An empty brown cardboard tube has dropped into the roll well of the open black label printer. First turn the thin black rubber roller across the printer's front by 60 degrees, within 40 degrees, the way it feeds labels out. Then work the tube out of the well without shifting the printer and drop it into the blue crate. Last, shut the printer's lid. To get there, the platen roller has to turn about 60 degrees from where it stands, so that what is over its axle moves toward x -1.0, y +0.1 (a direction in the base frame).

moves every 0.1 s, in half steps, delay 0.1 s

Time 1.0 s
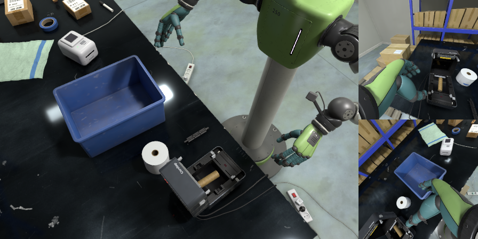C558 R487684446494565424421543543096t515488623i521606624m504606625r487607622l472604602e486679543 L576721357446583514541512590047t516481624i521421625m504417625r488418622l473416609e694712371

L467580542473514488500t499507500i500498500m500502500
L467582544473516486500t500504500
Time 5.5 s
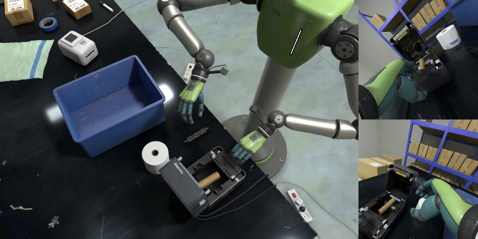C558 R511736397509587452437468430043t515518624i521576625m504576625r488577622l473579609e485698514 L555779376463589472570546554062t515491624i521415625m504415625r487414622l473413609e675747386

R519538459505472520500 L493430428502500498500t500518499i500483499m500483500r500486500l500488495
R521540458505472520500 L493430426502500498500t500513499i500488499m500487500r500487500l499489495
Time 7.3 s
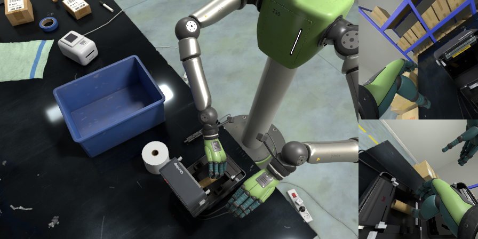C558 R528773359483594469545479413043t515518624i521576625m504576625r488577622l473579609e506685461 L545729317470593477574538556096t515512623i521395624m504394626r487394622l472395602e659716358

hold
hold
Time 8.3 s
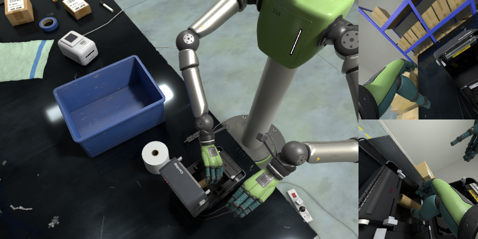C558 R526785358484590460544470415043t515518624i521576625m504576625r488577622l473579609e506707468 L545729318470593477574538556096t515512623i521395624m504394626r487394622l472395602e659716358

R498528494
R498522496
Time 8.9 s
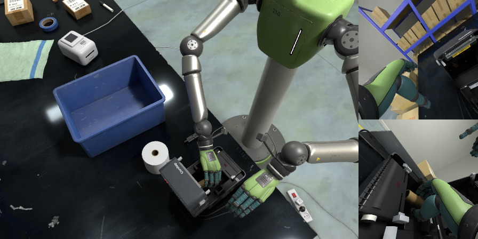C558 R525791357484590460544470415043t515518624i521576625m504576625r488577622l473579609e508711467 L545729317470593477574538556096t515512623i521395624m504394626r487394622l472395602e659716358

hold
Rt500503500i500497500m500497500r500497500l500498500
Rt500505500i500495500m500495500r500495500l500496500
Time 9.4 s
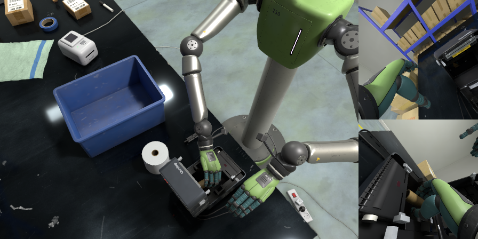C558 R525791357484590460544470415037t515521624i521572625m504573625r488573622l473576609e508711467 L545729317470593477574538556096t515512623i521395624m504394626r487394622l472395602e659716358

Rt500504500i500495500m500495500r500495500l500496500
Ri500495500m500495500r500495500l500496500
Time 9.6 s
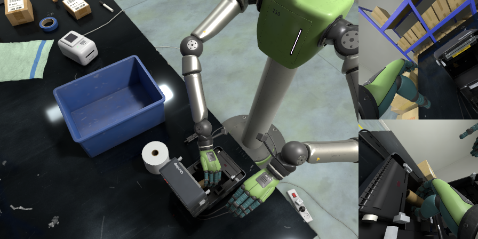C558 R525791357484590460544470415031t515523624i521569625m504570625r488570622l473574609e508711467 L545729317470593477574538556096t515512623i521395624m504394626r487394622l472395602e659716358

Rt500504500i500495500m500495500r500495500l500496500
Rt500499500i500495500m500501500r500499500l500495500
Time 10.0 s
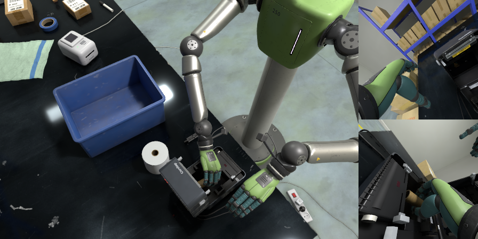C558 R525791357484590460544470415029t515523625i521566626m504568625r487567622l473569609e508711467 L545729317470593477574538556096t515512623i521395624m504394626r487394622l472395602e659716358

Rt501514497i500496498m500497499
Rt501512498
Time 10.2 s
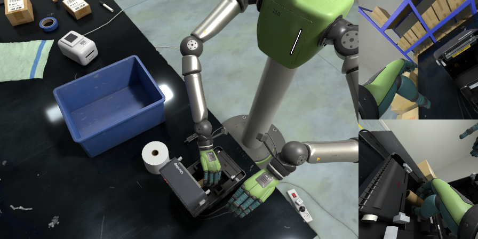C558 R525791357484590460544470415027t515525624i521566625m504568625r487567622l473565609e508711467 L545729317470593477574538556096t515512623i521395624m504394626r487394622l472395602e659716358

Ri500494499m500496500l500499500
Rt500510498
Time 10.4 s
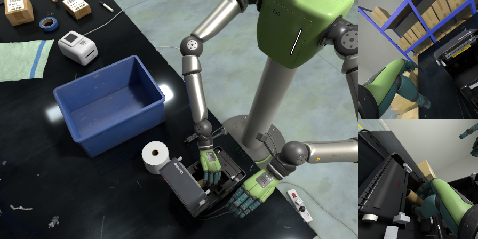C558 R525791357484590460544470415026t516526624i521567625m504568625r487567622l473564609e508711467 L545729317470593477574538556096t515512623i521395624m504394626r487394622l472395602e659716358

Ri499493498m500496499
R500496500
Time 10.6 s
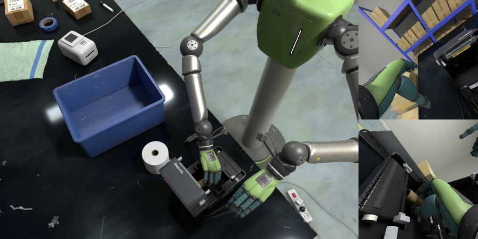C558 R525791357484590460544470415026t516526624i521566626m504567626r487566621l473564609e508711467 L545729317470593477574538556096t515512623i521395624m504394626r487394622l472395602e659716358

R500482504
R503462508
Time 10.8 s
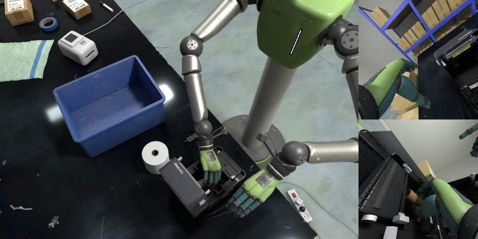C558 R525790357484590460544470415026t516525624i520566625m504567625r487566621l473564609e508711467 L545729317470593477574538556096t515512623i521395624m504394626r487394622l472395602e659716358

R503442512
R501426518
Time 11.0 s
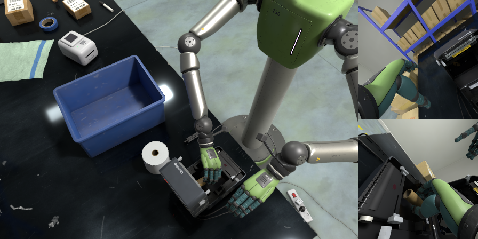C558 R526783358484590460544470415026t516525624i520566625m504567625r487566621l473564609e504706469 L545729317470593477574538556096t515512623i521395624m504394626r487394622l472395602e659716358

R490418535500506500500
R479418552498512498500t499510498
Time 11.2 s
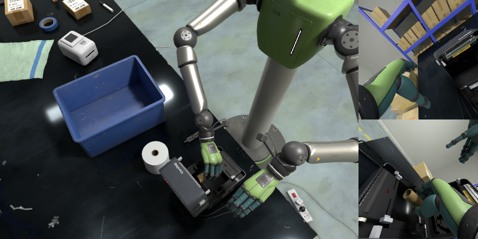C558 R525777360483590460544470415026t516525624i520566625m504567625r487566621l473564609e502703471 L545729317470593477574538556096t515512623i521395624m504394626r487394622l472395602e659716358

R466426564498516498500
R457436571500518498500
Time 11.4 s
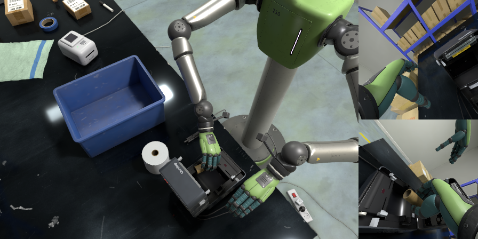C558 R521766369481590460537469412026t516525624i520566625m504567625r487566621l473564609e494699483 L545729318470593477574538556096t515512623i521395624m504394626r487394622l472395602e659716358

R447446572500520498500
R437454568498520498500
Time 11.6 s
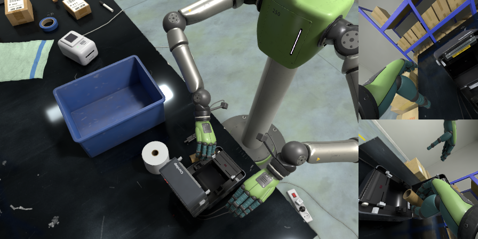C558 R516760377478590462530469410026t515525624i520566625m504567625r487566621l473564609e489697492 L545729317470593477574538556096t515512623i521395624m504394626r487394622l472395602e659716358

R426464561498520496500
R416470556500520496500
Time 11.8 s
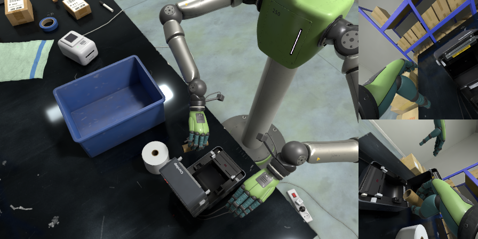C558 R507755384477590462522467408026t515525624i520566625m504567625r487566621l473564609e486695501 L545729318470593477574538556096t515512623i521395624m504394626r487394622l472395602e659716358

R411478552500520498500
R407482548500520498500
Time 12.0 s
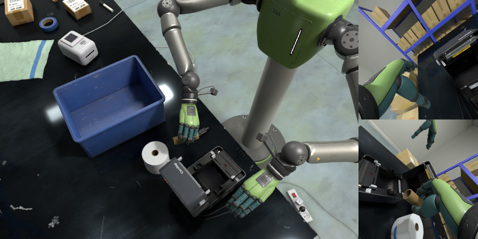C558 R500753388475590464517467407026t515525624i520566625m504567625r487566621l473564609e485694505 L545729317470593477574538556096t515512623i521395624m504394626r487394622l472395602e659716358

R407484546498520498500
R405484547498520498500
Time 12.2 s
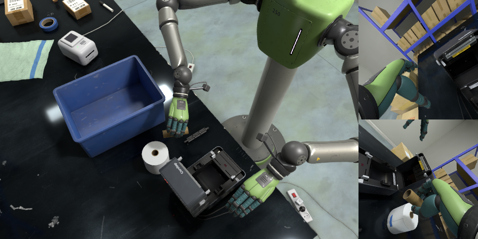C558 R490751394473590465510466406026t515525624i520566625m504567625r487566621l473564609e484692512 L545729318470593477574538556096t515512623i521395624m504394626r487394622l472395602e659716358

R407484546500520498500e495476546
R407482546500520498500e497474542 L496500500502500498500
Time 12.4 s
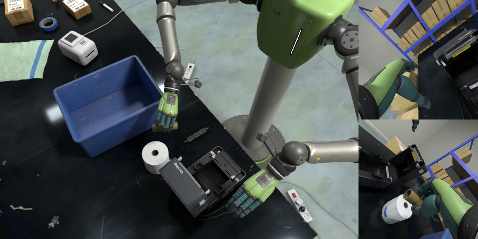C558 R477749401471590467500466406026t515525624i520566625m504567625r487566621l473564609e483689520 L545729318470593477574538556096t515512623i521395624m504394626r487394622l472395602e659716358

R405482547500520498500t499511497i501495499e499478540 L476492506504500494500
R405484547498520498500e500482536 L451484513507500491500
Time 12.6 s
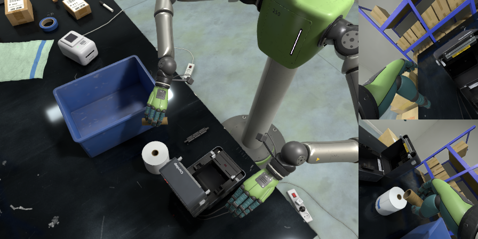C558 R467747406469590469493466406026t515525624i521566625m504567625r487566621l473564609e483687525 L543729318472593479574535557096t515512623i521395624m504394626r487394622l472395602e656716358

R403484547498520498500 L431480519509500487500
R407484546500520498500 L423478521511498485500
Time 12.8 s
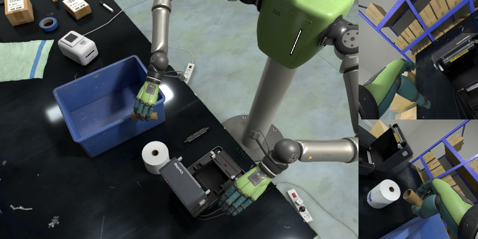C558 R459746410468590470487465407026t515526624i521566625m504567625r487566621l473564609e483686527 L538727320474595481575532557096t515512623i521395624m504394626r487394622l472395602e652715357

R405482547500520498500 L415478524513500483500
R405484549498520498500 L410480526513500483500
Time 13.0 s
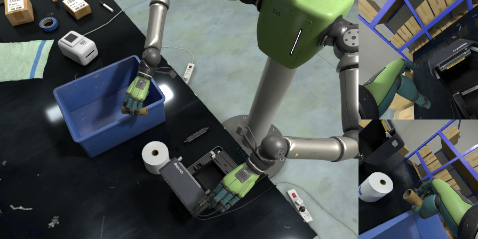C558 R446743417466590473478465409026t515526624i522566625m504567625r487566621l473564609e484682531 L527724323482598487578522559096t515512623i521395624m504394626r487394622l472395602e634712357

R407488546498520500500 L406484526513500483500
R407496546498522500500 L406490526513500481500
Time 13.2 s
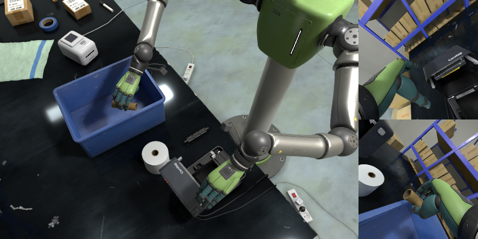C558 R435742422465590475471464411026t515526624i522566625m504567625r487566621l473564609e484681533 L517723326489599492579514560096t515512623i521395624m504394626r487394622l472395602e621709359

R411520544498522498500 L406496526513500481500
R421548539500520496500 L412504526511500483500
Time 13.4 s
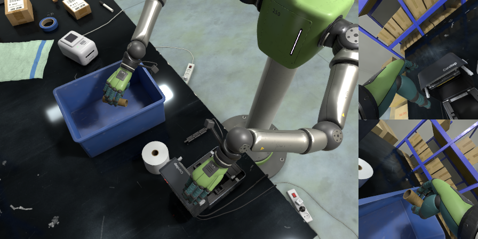C558 R425744427464590477463463414026t515526624i522566625m504567625r487566621l473564609e484682533 L507722330496600498580504560096t515512623i521395624m504394626r487394622l472395602e607703363

R442574528500516498500 L435526520509500489500
R461592519500512500500 L461550517506500494500
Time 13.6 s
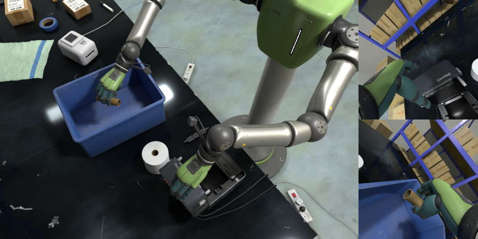C558 R418751431463591479458464417026t515526624i522566625m504567625r487566621l473564609e484686531 L499724332501600501580498560096t515512623i521395624m504394626r487394622l472395602e597699368

R479598509498510500500 L485558509
R486590505498508500500 L498552506
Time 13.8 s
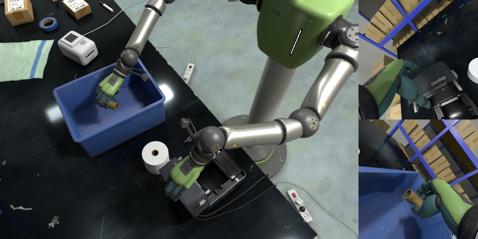C558 R416762432463591480454464419026t515526624i522566625m504567625r487566621l473564609e484695529 L497731334503600502580496560096t515512623i521395624m504394626r487394622l472395602e595701370

R492578505500506500500 L506542504500498500500e514520497
R494558502500506500500 L506534502
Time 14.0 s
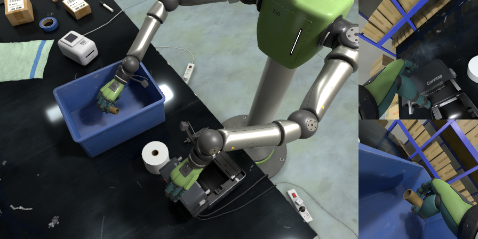C558 R415769433463591481453464420026t515526624i522566625m504567625r487566621l473564609e485699528 L497735334503600502580496560096t515512623i521395624m504394626r487394622l472395602e596703370

R496534502 L502518500
L502506500
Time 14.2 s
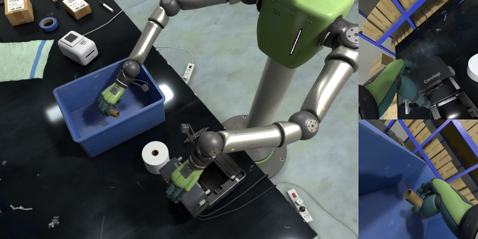C558 R414775433462591482451464421026t515526624i522566625m504567625r487566621l473564609e486705526 L498738334503600502579496561096t515512623i521395624m504394626r487394622l472395602e597705370

R500500500
hold
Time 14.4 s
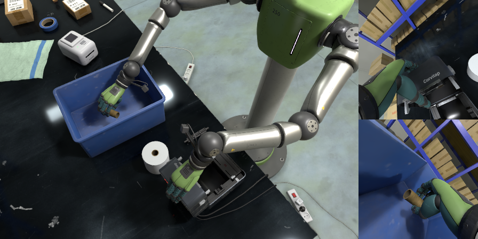C558 R414775433462591482451464421026t515526624i522566625m504567625r487566621l473564609e486706526 L498738334503600502579496561096t515512623i521395624m504394626r487394622l472395602e597705370

Rt500507498i499496499
Rt500502500i500499500m500499500
Rt500499500i500501500m500501500r500501500l500501500
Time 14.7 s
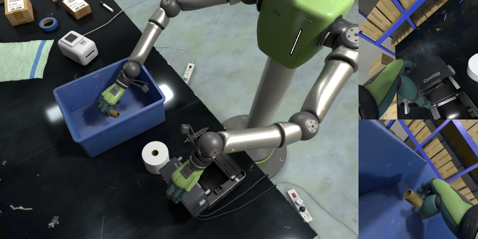C558 R414775433462591482451464421027t515525624i521566625m504567625r487566621l473564609e486706526 L498738334503600502579496561096t515512623i521395624m504394626r487394622l472395602e597705370

Rt500499500i501502500m500502500r500502500l500502500
Rt500499500i500502500m500502500r500503500l500503500
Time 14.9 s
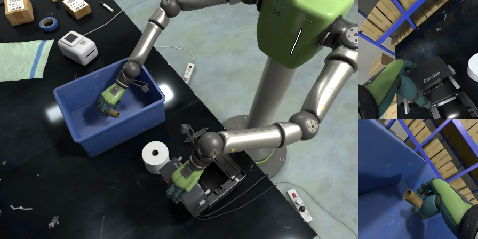C558 R414775433462591482451464421029t515524624i521567625m504568625r487566621l473564609e486706526 L498738334503600502579496561096t515512623i521395624m504394626r487394622l472395602e597705370

Rt500498500i500503500m500503500r500503500l500503500
Rt500496500i500504500m500504500r500504500l500504500
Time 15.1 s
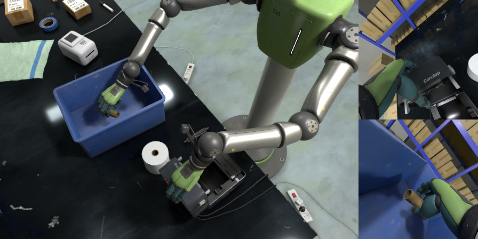C558 R414775433462591482451464421030t515523624i522568625m504569625r487568621l473566609e486706526 L498738334503600502579496561096t515512623i521395624m504394626r487394622l472395602e597705370

Rt500497500i500504500m500504500r500505500l500505500
Rl500509500
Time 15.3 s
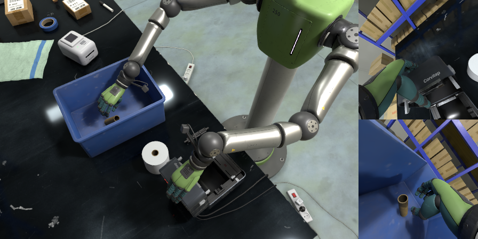C558 R414775433462591482451464421035t515521624i522571625m504572625r487570621l473568609e486706526 L498738334503600502579496561096t515512623i521395624m504394626r487394622l472395602e597705370

hold
Ri499501500r500501500
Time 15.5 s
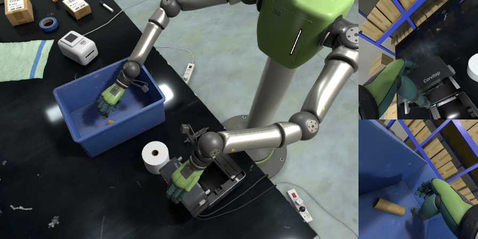C558 R414775433462591482451464421038t515520624i522573625m504574625r487573621l473575610e486706526 L498738334503600502579496561096t515512623i521395624m504394626r487394622l472395602e597705370

hold
hold
R500480500 L513496511494500506500
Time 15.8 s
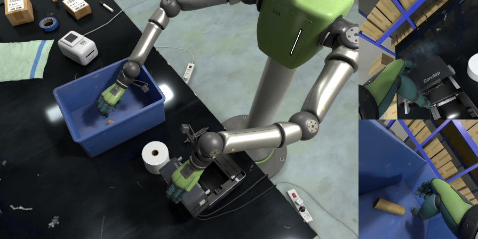C558 R414775433462591482451464421038t515520624i521573625m504574626r487574621l473576609e486706526 L498738334503600502579496561096t515512623i521395624m504394626r487394622l472395602e597705370

R500456500 L530492524489500513500
R502440500 L542490531487500517500
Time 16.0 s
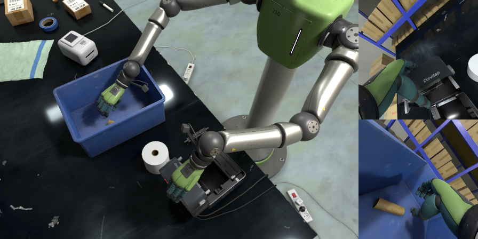C558 R414772433462591482451464421038t515520624i521573625m504574626r487574621l473576609e486702527 L500737336499600499579501561096t515512623i521394624m504394626r487394622l472395602e603709367

R500436500 L546492535487500519500
R500432500 L553496540485500521500
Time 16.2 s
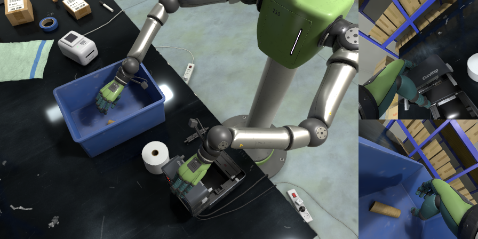C558 R414765433462591482451464421038t515520624i521573625m504574626r487574621l473576609e485697528 L504736339493600494579510561096t515512623i521393624m504394626r487394622l472395602e612714364

R500428500 L559500544482502523500
R502430502 L566508550480502523500i500503501e596542491
